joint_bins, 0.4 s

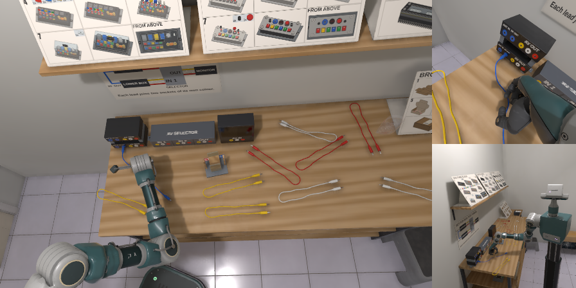R joints -28 18 61 102 45 -77 7, 203 -539 58, 4 35 -94, 62 -74 -25, 11, tips 17 28 107, 18 65 108, 6 43 74, -10 40 66, -21 39 60. Torso joints 856. Base. Camera -384 -316 1276, 24 -35 -91, -92 -37 -10

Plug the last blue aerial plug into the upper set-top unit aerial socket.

107 142 130 107 191 126 26 29 128 128 128 128 128 128 128 128 128 128 128 128 128 128 128 128 128 128 128
